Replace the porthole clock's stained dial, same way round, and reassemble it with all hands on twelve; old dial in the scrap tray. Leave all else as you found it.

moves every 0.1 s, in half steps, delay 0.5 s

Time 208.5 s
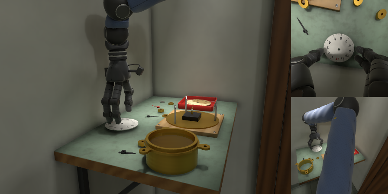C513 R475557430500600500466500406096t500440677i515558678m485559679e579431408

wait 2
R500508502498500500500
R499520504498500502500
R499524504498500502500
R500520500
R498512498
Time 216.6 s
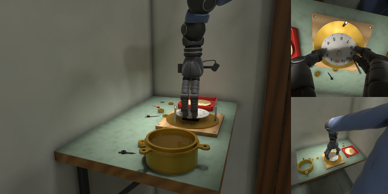C513 R537557434500600499466499406084t500447676i515553678m485553678e637422418

Rt500508500i500494500m500494500
R498500498500498500500t500499500i500499500m500499500
Rt500498500i500502500m500502500
Rt500497500i500503500m500503500
R500496498500502500500t500496500i500505500m500505500
R500488498t500491500i500508500m500507500
R500476498t500491500i500506500m500504500
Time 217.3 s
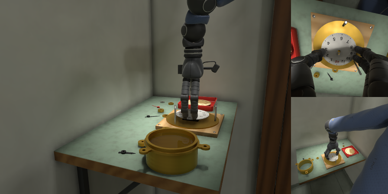C513 R537557434500600499466499406084t500447677i515553678m485553678e637423418

R498466498t500495500i500502500e502482486
R498456498t500499500
R498454498t500501500
R498456498
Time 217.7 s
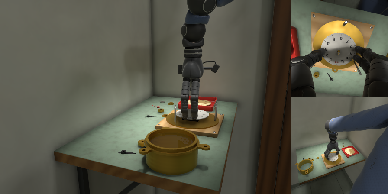C513 R537556434500600499466499406093t500442677i515558678m485558678e638422418

R498462498
R498476498
R498490498
hold
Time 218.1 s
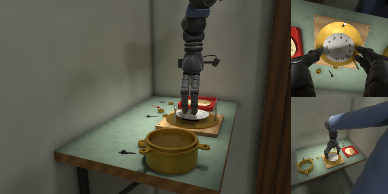C513 R537550434500600499466499406100t500438677i515560678m485560678e639418414

hold
R492484519502502498500t500508500i500492500m500492500
R486472547504506499500t500512500i500488500m500488500e479492493
R476474580502516500500i500488500m500488500e466504502
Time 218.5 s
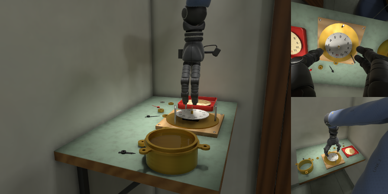C513 R537543434500600499466498406099t500438676i515560678m485560678e640416412

R468486607502524500500t500506500i500488493m500488492e454520516
R466498623500530500500t500508493i500488487m500488486e442534525
R464498628502536500500t500511487i500487483m500488483e434540526
R466498625502538500500t500512484i500489488m500489489e430546527
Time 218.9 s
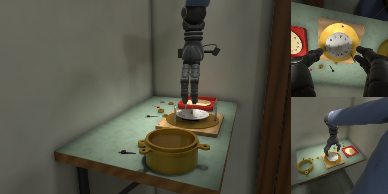C513 R537542437500600499465499406091t500442677i515556678m485556678e638415412

R464496626502540500500t500511488i500490494m500489495e430566540
R466498625504542499500i500490499m500490499e423574539
R466504627504544499500t500505498i500495500m500495500e406574528
R467508619502540498500t500504500i500495500m500495500e395570515
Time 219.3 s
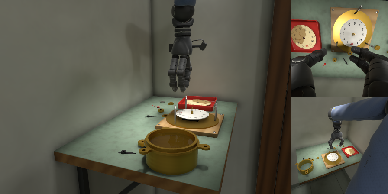C513 R531540460500600499449499414062t500454673i515539669m485538668e627420415

R467514615502538500500t500506501i500496500m500496500e386578512
R475548588504534501500t500506500i500496500
R483588556504534499500
R494602528504528499500t500504500
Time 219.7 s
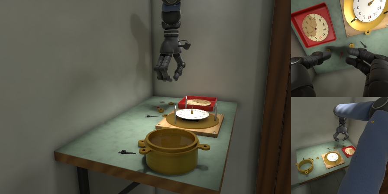C513 R524539486500600499426499433035t500468658i515526660m485526660e611433422

R497588510504520501500t500500499i500498499m500498499
R500562498502512500500t500500501i500499500m500499500
R499536496502506500500t500502499i500498499m500498499
R499516496t500502500i500501500m500501500
